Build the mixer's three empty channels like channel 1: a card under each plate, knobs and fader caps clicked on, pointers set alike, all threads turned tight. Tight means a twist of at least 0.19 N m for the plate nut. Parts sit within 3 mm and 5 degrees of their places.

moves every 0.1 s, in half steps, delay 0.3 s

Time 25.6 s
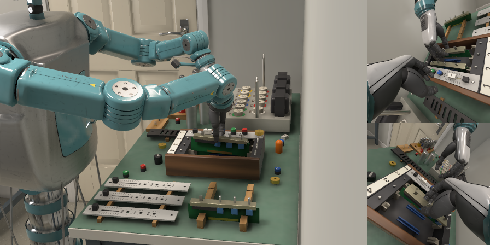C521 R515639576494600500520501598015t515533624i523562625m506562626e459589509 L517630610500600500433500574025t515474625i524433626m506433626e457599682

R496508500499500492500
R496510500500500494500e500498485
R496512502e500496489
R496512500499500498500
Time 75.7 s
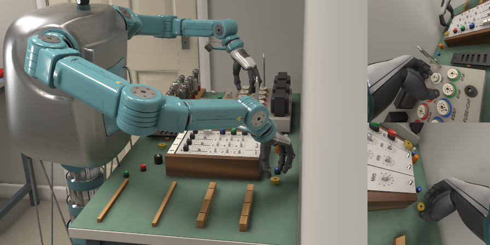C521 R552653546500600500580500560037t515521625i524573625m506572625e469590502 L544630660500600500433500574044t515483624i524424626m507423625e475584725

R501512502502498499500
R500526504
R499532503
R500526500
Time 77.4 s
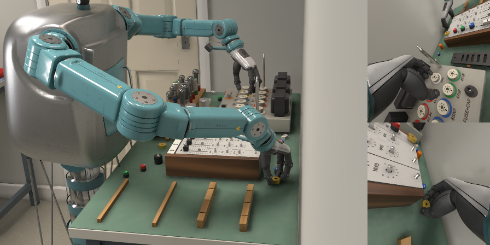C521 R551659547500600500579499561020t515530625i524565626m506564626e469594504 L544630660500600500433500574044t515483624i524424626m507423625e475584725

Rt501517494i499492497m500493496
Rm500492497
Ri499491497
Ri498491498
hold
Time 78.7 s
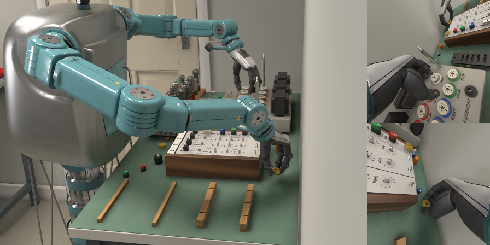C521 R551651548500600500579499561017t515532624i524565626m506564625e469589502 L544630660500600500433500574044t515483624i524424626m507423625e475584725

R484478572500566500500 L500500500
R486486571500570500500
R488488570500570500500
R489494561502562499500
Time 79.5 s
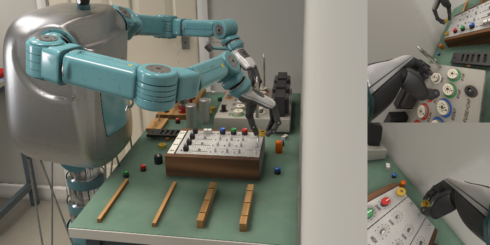C521 R546635575500600500600500491017t515532624i524565626m506564625e479582516 L544630660500600500433500574044t515483624i524424626m507423625e475584725

hold
hold
R500500500500500500500
R500502500e502494499
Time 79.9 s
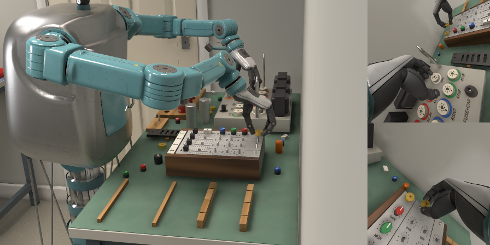C521 R545638580500600500598500478017t515532624i524565626m506564625e481584523 L544630660500600500433500574044t515483624i524424626m507423625e475584725

R498506501 Le501492502
R496508502
R496508502
R498510501
R500510500
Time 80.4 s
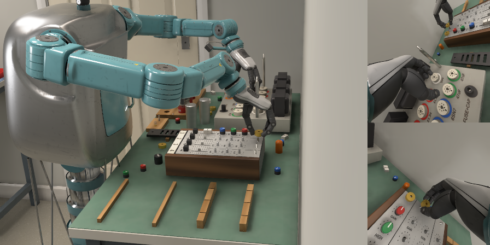C521 R544639581500600500598500478017t515532624i524565626m506564625e482583523 L544630660500600500433500574044t515483624i524424626m507423625e475584725

R500510500
R500510500
R500508500
R500504500
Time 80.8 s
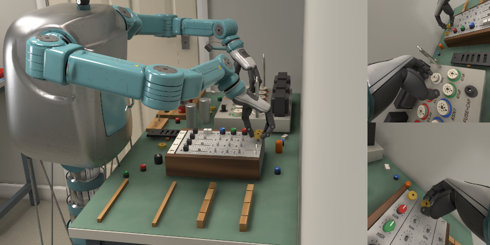C521 R544641581500600500598500478017t515532624i524565626m506564625e481585524 L544630660500600500433500574044t515483624i524424626m507423625e475583725

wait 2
R500504500t501508498i499496499m500496499
Rt500501500i500501500m500499500
Rt500499500m500501500
Rt500499500i500502500m500502500
Rt500498500i500502500m500503500
Rt500498500i500503500m500503500
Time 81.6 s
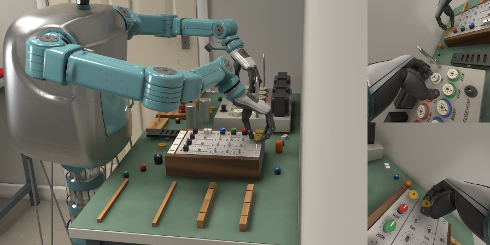C521 R544642581500600500598500478019t515531624i524565626m506564625e481585524 L544630660500600500433500574044t515483624i524424626m507423625e475583725

Ri500502500
Rt500498500m500501500
R500498489t500498500i500499500
R498496475
R503496475
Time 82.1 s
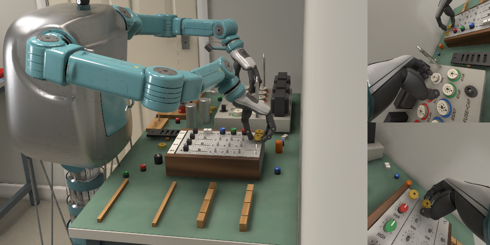C521 R544642581500600500598500478025t515528624i524568626m506568625e481586524 L544630660500600500433500574044t515483624i524424626m507423625e475583725

R516498491
R521498515
R516500534
R506500541
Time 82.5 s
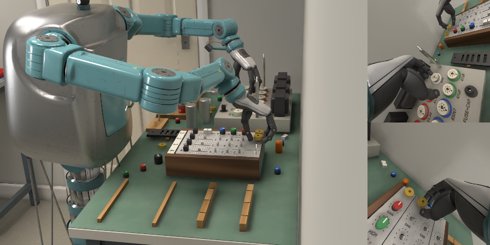C521 R544642577500600500598500478026t515527624i524568626m506568625e480585521 L544630660500600500433500574044t515483624i524424626m507423625e475583725

R495500539t506505500
R485500521t505506499
R474500500t502502500e497496488
R474500478t499500500e494494470
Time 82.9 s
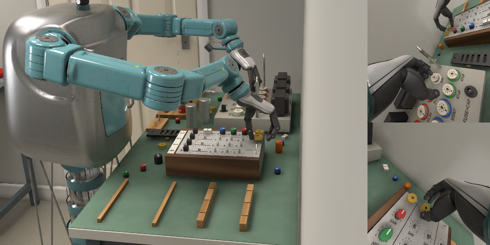C521 R547642582500600500598500478032t512521625i524568626m506568625e482586527 L544630660500600500433500574044t515483624i524424626m507423625e475583725

R481500465t499499500
R492502460m500495499
R505502461m500494498
R516502476i499495499
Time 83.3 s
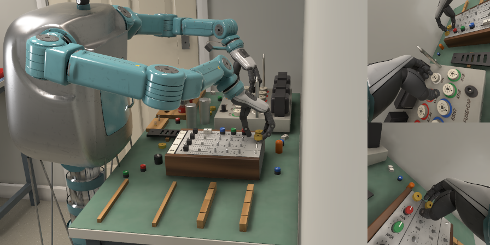C521 R543641583500600500598500478029t516526624i524568626m506573626e482585525 L545630660500600500433500574044t515483624i524424626m507423625e475583725

R525502498m500499500
R524500520m500501501
R517500536i500501500
R506500541
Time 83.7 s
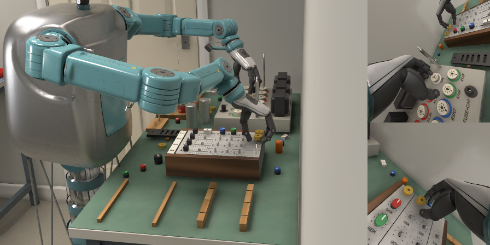C521 R544642576500600500598500478027t515526624i524568626m506567625e480585520 L544630660500600500433500574044t515483624i524424626m507423625e475583725

R495500539t506505500
R483500522t505507500
R472500501t501502500e499496487
R474500480
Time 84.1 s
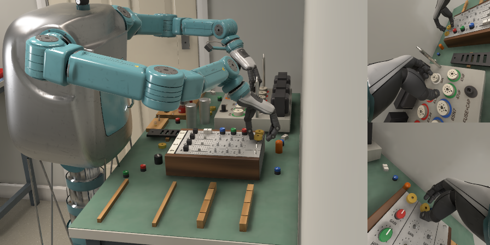C521 R547642582500600500598500478032t512521625i524568625m506568626e482586527 L544630660500600500433500574044t515483624i524424626m507423625e475583725

R483500464m500498499
R491502458
R505502461i499498500m500493498
R516502476i499494499m500498499
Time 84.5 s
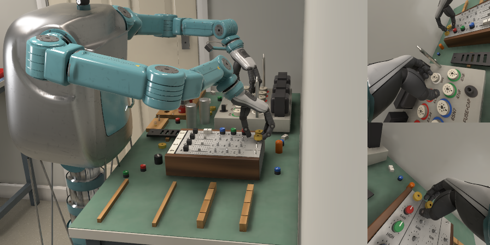C521 R543642583500600500598500478029t516526625i524568625m507573627e482585525 L544630660500600500433500574044t515483624i524424626m507423625e475583725

R526500500
R526500520i500499500
R517500536m500501501
R504500542i500501500
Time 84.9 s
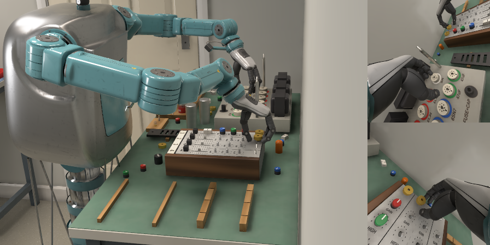C521 R544642576500600500598500478026t516526625i524568626m507567625e480585520 L544630660500600500433500574044t515483624i524424626m507423625e475583725

R493500540
R485500521t504506499e502496510
R474500500t501502500e499492487
R474500480e494498470
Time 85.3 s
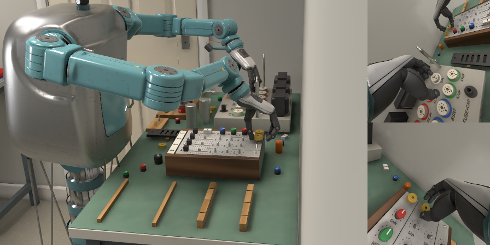C521 R547642582500600500598500478031t512521625i524567626m507568625e482586527 L544630660500600500433500574044t515483624i524424626m507423625e475583725

R481502465t499499500
R491502458m499494498
R505502461m499493498
R510502472i499495499m500498499
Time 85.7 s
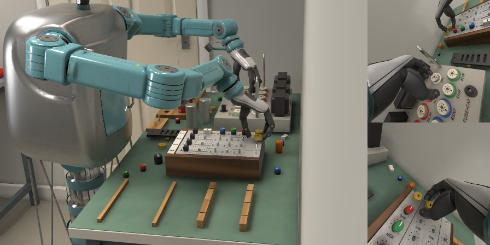C521 R543642583501600500598500478029t516526625i524568625m507573627e482585525 L544630660500600500433500574044t515483624i524424626m507423625e475583725

hold
Rm500501500
hold
hold
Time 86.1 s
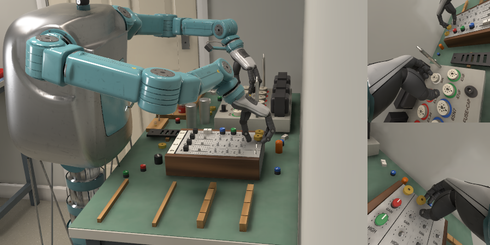C521 R543642576500600500598500478027t515526624i524568625m506567625e480585519 L544630660500600500433500574044t515483624i524424626m507423625e475583725

R514498507
R526496515
R523496529
R512500538
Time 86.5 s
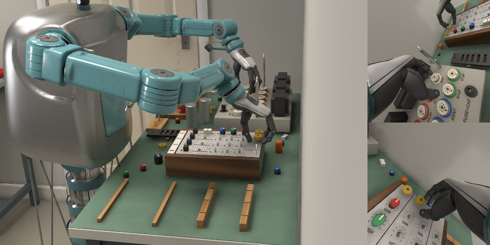C521 R544642576500600500598500478027t515526624i524568625m506567625e480585519 L544630660500600500433500574044t515483624i524424626m507423625e475583725

R498500542t505504500
R488500533t507507499
R479500511
R474500489t500501500e496494480
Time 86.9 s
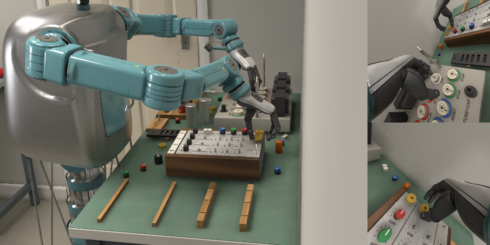C521 R547642582500600500598501478032t511520625i524568625m506568625e482585526 L544630660500600500433500574044t515483624i524424626m507423625e475583725

R479500470
R486502460
R497502462m500495499
R510502468
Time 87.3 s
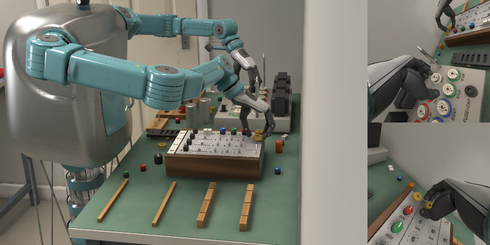C521 R543641583500600500598500478028t516526624i524568625m507572626e482585526 L545630660500600500433500574044t515483624i524424626m507423625e475583725

R521502487i499495500
R527500508i500499500
R521500530m500501500
R512500540
